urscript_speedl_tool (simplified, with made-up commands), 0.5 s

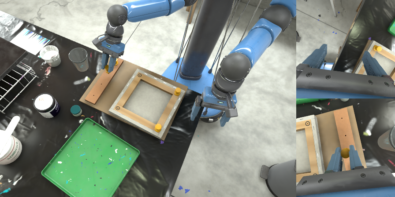R -140 756 526, -23 87 -43, -88 0 47, 22. L 236 675 267, -9 95 -31, -98 -4 18, 94. Camera 836, 4 89 45, 100 -4 0

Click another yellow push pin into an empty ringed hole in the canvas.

right: speedl(in_tool([0.128, -0.161, 0.054, 0.17, 0.00, -0.31]), a=5)
right: rq_move(254)
left: speedl(in_tool([0.000, 0.000, 0.000, 0.00, 0.00, 0.00]), a=5)
left: rq_move(0)
